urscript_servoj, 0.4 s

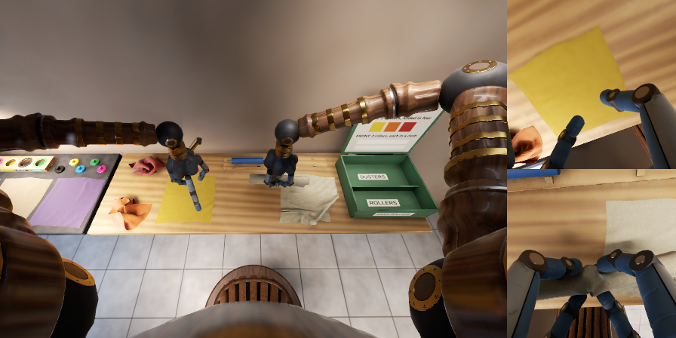R joints 35 93 -120 117 -102 61 44, 551 -104 139, 1 1 -100, -75 -66 -1, 40, tips 0 -32 177, 30 -6 177, -5 28 176, -32 8 177. L joints 57 90 -118 121 -106 66 -3, 542 265 138, 0 0 -100, 34 -94 0, 40, tips 0 30 179, 146 0 157, 0 -29 179, -146 0 157. Torso joints 460. Base. Head 0 56. Camera 109 2 872, 55 0 -83, 0 -100 0
servoj([0.6022, 1.6311, -2.0874, 2.0471, -1.7787, 1.0729, 0.7655]) # right
rq_move(202) # right
set_thumb([0.000, -0.032, 0.177]) # right
set_index([0.030, -0.006, 0.177]) # right
set_middle([-0.005, 0.028, 0.176]) # right
set_ring([-0.032, 0.008, 0.177]) # right
servoj([0.9940, 1.5658, -2.0528, 2.1150, -1.8444, 1.1603, -0.0449]) # left
rq_move(203) # left
set_thumb([0.000, 0.030, 0.179]) # left
set_index([0.146, 0.000, 0.157]) # left
set_middle([0.000, -0.029, 0.179]) # left
set_ring([-0.146, 0.000, 0.157]) # left
set_torso([0.460])
set_base([0.000, 0.000, 0.0000])
set_head([-0.0011, 0.9781])

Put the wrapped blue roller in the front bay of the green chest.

servoj([0.7698, 1.6823, -2.1152, 2.1306, -1.7782, 1.0360, 0.6700]) # right
rq_move(222) # right
set_thumb([0.000, -0.018, 0.170]) # right
set_index([0.009, 0.000, 0.166]) # right
set_middle([0.000, 0.010, 0.166]) # right
set_ring([-0.008, 0.000, 0.166]) # right
set_index([0.145, 0.000, 0.158]) # left
set_ring([-0.146, 0.000, 0.158]) # left
set_base([0.000, 0.000, 0.0001])
